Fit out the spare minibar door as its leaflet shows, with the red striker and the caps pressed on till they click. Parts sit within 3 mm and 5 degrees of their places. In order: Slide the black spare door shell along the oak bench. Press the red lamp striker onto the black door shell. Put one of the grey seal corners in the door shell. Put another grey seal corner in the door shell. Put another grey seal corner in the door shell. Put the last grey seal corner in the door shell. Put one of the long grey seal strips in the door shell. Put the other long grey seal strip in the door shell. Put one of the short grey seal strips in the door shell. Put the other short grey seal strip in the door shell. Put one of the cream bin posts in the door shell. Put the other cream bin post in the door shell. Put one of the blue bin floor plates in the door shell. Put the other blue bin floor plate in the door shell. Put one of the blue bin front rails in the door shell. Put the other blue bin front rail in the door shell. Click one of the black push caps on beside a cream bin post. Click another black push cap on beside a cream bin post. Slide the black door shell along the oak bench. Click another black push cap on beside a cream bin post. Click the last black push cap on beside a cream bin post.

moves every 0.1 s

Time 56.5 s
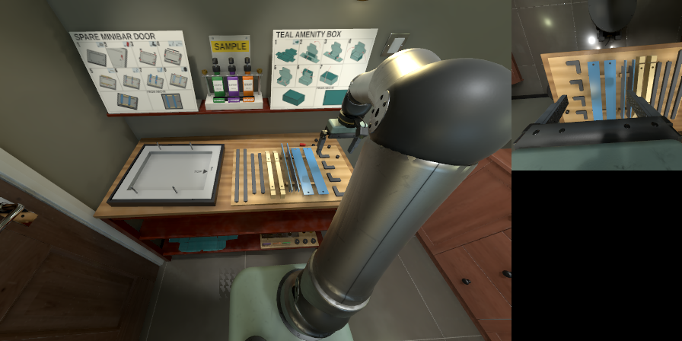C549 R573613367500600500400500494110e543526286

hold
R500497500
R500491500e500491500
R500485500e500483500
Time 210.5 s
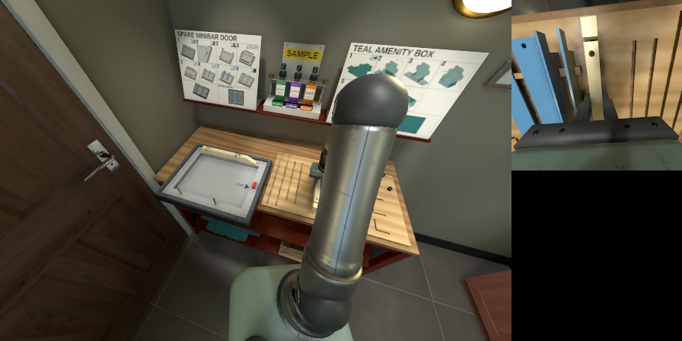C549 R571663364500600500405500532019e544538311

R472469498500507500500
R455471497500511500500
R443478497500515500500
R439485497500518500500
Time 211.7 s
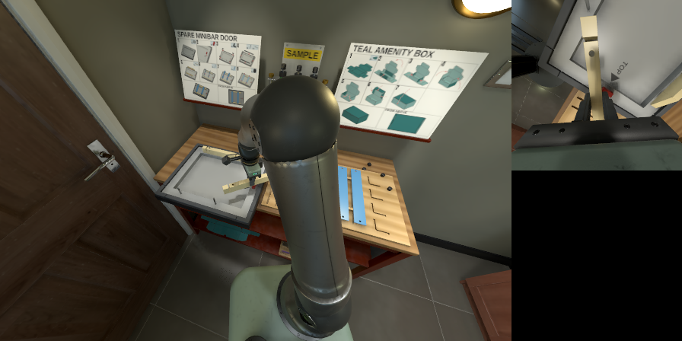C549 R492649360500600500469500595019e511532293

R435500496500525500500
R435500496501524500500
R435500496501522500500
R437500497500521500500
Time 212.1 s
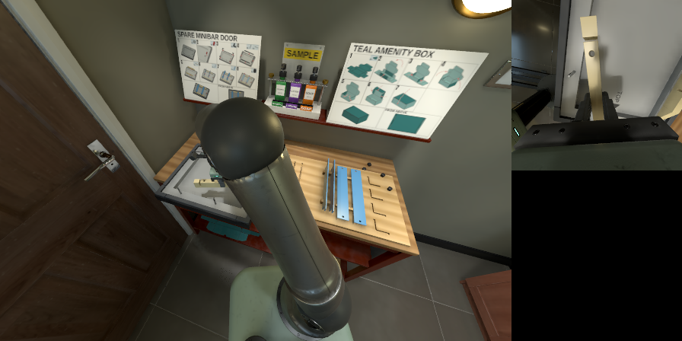C549 R466649358501600500500500600019e496537291

R441500497500519501500
R447500497500516501500
R456499497500512501500
R465500498500509500500
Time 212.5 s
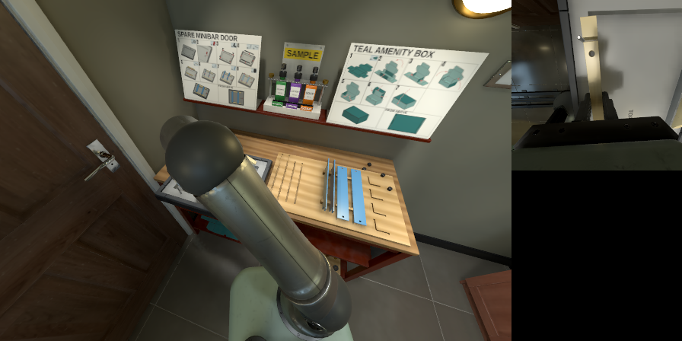C549 R441649357500600500527500596019e484544291

R476500498500506500500
R485500499500503500500
R493499500
hold
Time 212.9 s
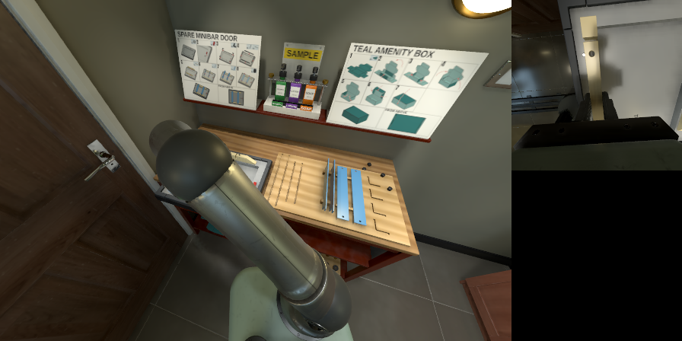C549 R435649356500600500531500595019e480547291

R500500500
hold
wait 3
R498501495
R497503489
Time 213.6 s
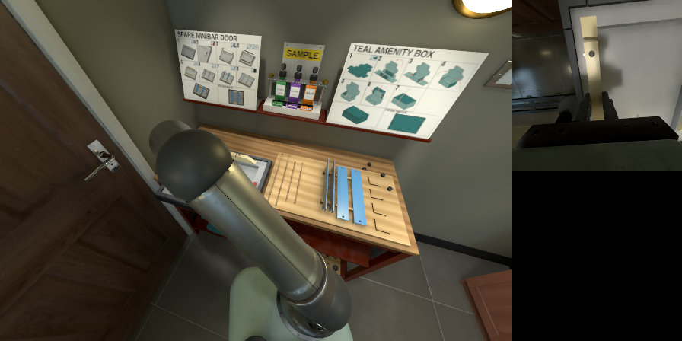C549 R435649355500600500531500595019e480547290

R497505489
R498505493
R499504497
R500503499
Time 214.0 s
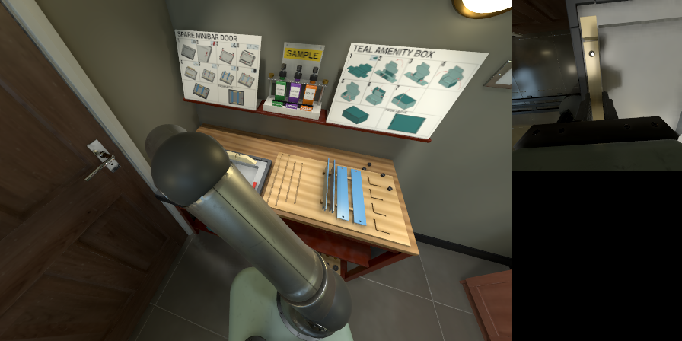C549 R434651352500600500531500595019e479547289

R500502500
R500502500
R500504500
R500505500
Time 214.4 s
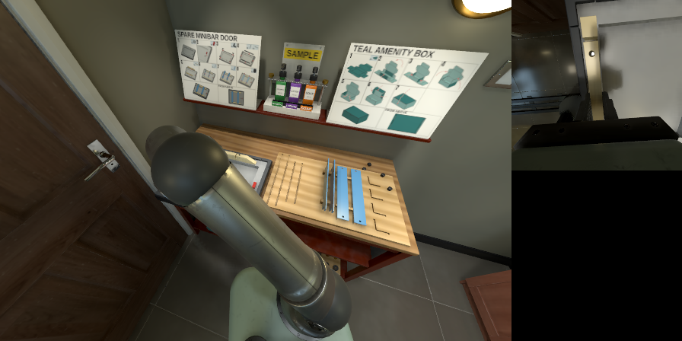C549 R434653352500600500531500595019e479548289

hold
hold
hold
R500505500
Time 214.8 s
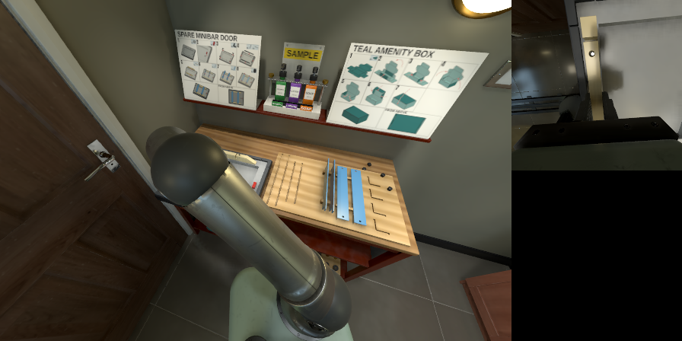C549 R434654352500600500531500595019e478548289

R500510500
R500514500
R500516500
R500515500
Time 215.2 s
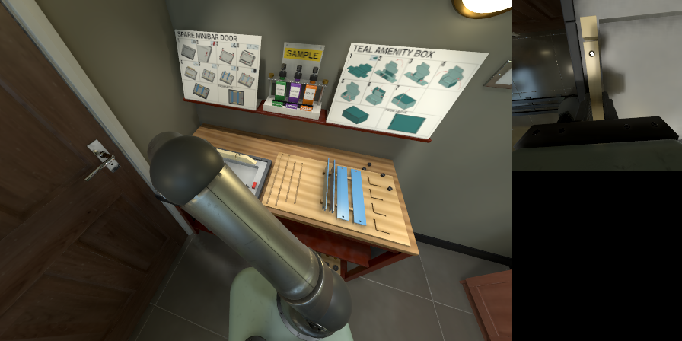C549 R434660352500600499531500595019e477550291

R500512500
R500509500
R500507500501500500510
R500504500501500500508
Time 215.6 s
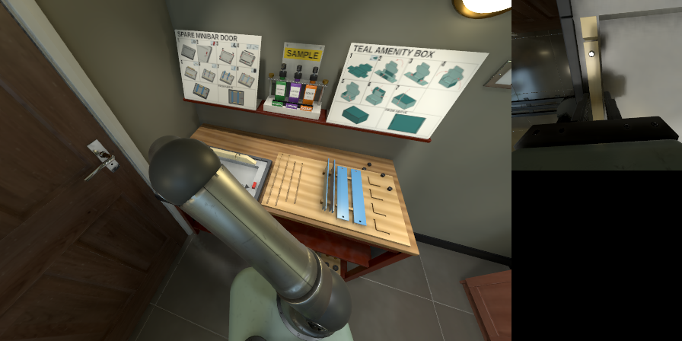C549 R434664352500600500531500595029e475552292

hold
hold
R500497500
R501488500
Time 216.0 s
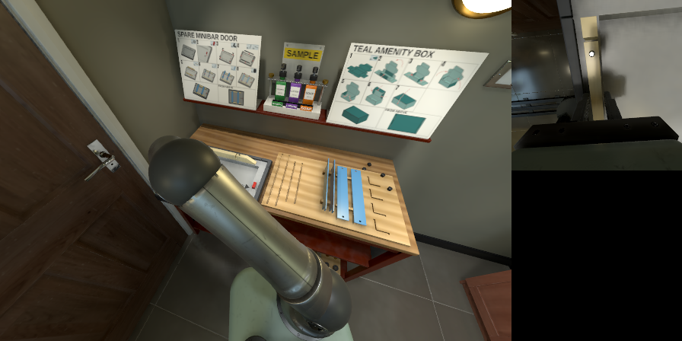C549 R434663352500600500531500595027e475552291

R505478500
R522475500500495500500
R541479501499490500500
R555485502499487500500
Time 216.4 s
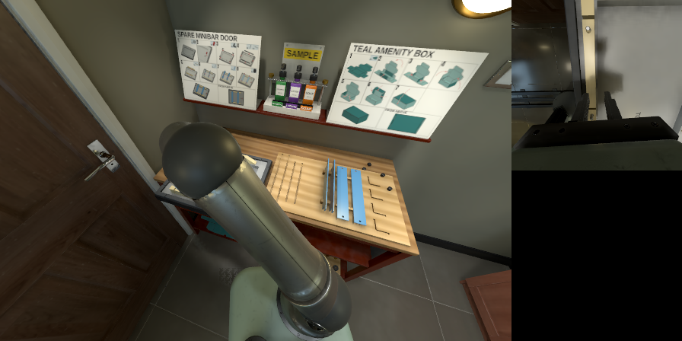C549 R446653352500600500521500598027e483544289

R561490501500484500500
R563494501500481500500
R564496501500480500491
R563498501500479499500
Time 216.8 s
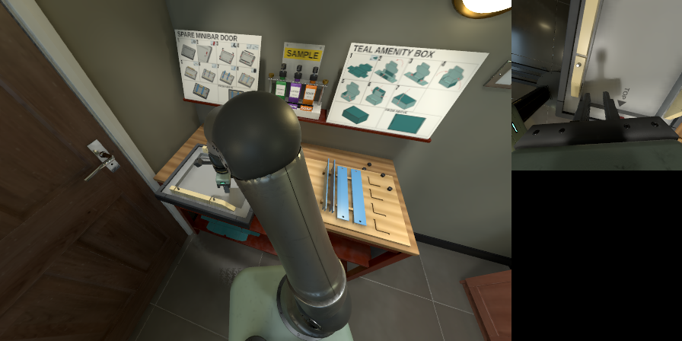C549 R475651353499600500492500600018e501534289

R563498501500479499500
R563499502500478499500
R563500501500477500500
R563500501499477500500
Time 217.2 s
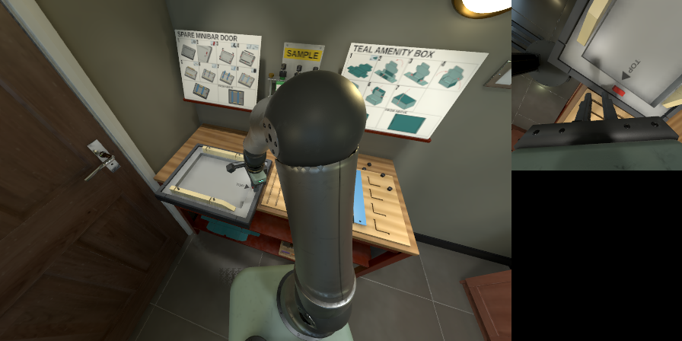C549 R503651353499600500458499591018e515530289

R563500501500477499500
R563500501500477499500
R564500501500477499500
R563500502500478499500
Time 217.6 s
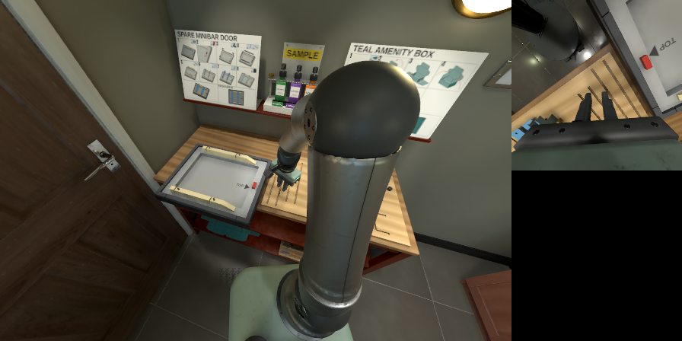C549 R531651354500600500430500571018e526528289

R563500501500478500500
R563501501500479500500
R562502501500481499500
R557502501500483499500
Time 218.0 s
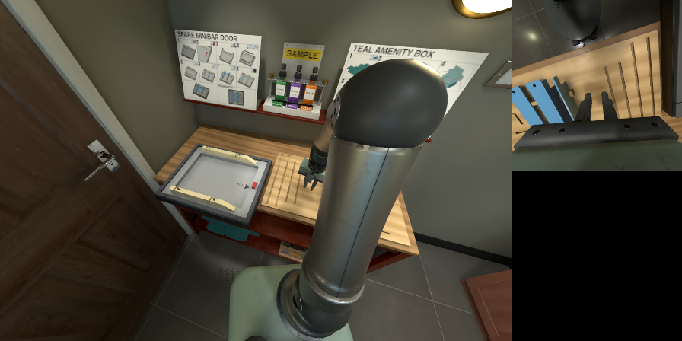C549 R559651354500600500411499547018e535528293

R551502501500486499500
R542503501500489499500e511506513
R533504501500492500500
R522504501500495500500
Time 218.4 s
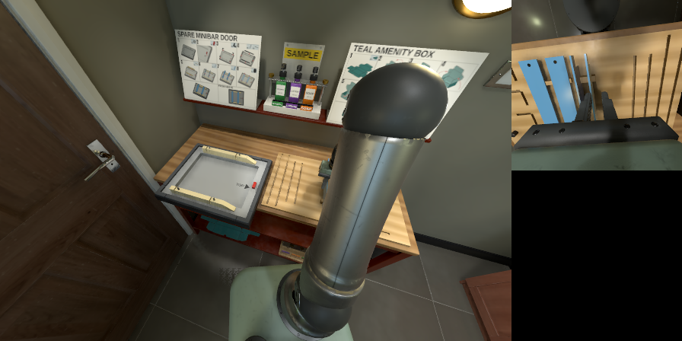C549 R576652354499600500405499532018e541531299

R514505500
R506503500500499499500
hold
hold
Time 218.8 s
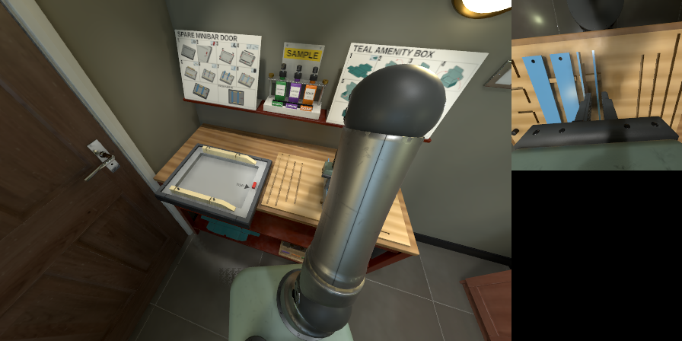C549 R579653354500600500405500531018e543532300

hold
hold
R500511500
R500522500
R499524500
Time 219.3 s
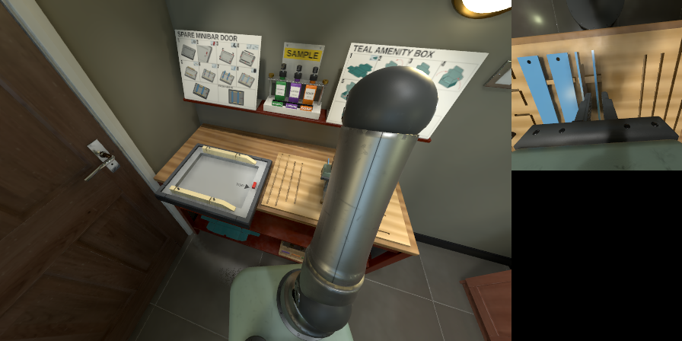C549 R579657354500600500405500531018e543534304

R499520500
R500514500
R500509500500500500495
R499504500
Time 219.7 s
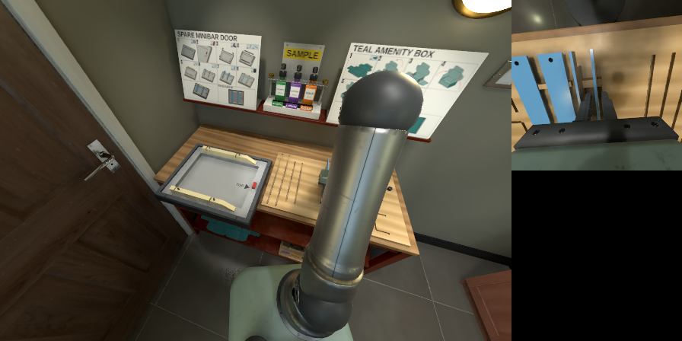C549 R579665354500600500405500531013e545536308

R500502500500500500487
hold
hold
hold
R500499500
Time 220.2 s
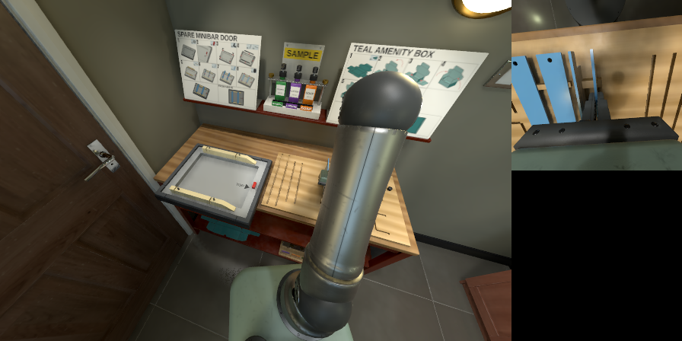C549 R579665354500600500405500531003e545536308

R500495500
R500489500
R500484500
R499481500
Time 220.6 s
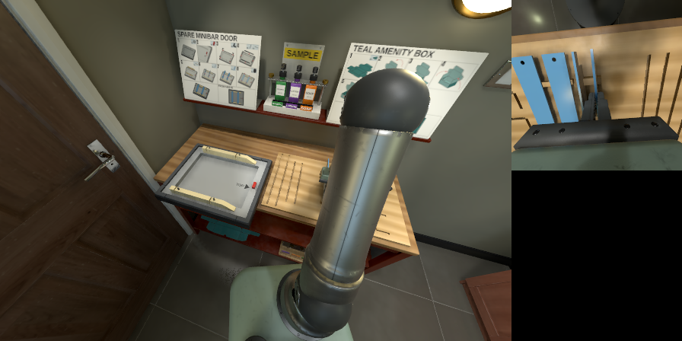C549 R579660354500600500405500531004e544535305

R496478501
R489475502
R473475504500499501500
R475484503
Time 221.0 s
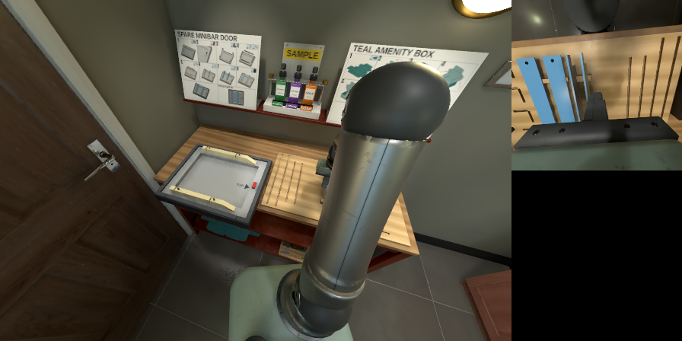C549 R571649356499600500405499530000e540530297

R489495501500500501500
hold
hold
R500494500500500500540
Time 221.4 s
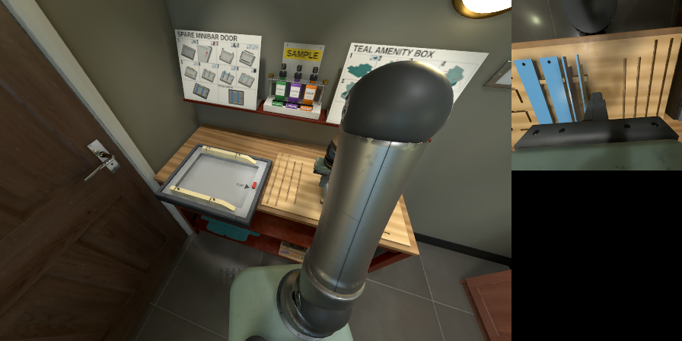C549 R570649356499600500405499530000e539530296

R500488500500500500540
R500488500500500500540
R500491500500500500523
R500495500
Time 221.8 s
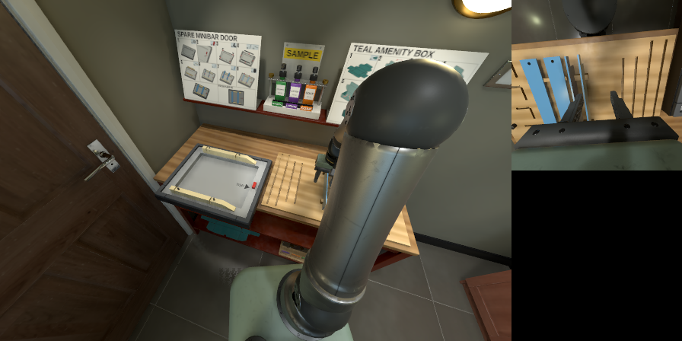C549 R570644356499600500405499531050e539528293

hold
hold
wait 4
R504494499
R510491498500500499468
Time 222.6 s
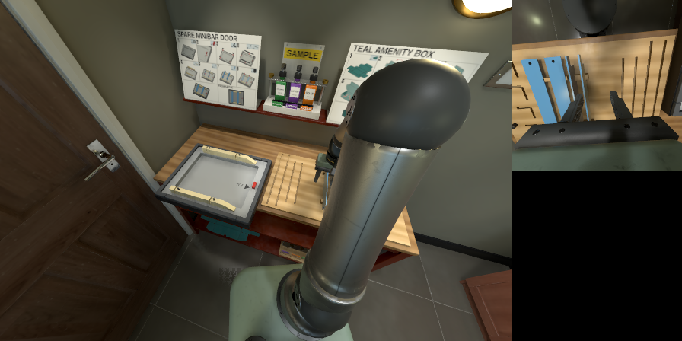C549 R570643355499600500405499530050e539528292

R518501497
R522514496
R516522497
R507523498500500499500
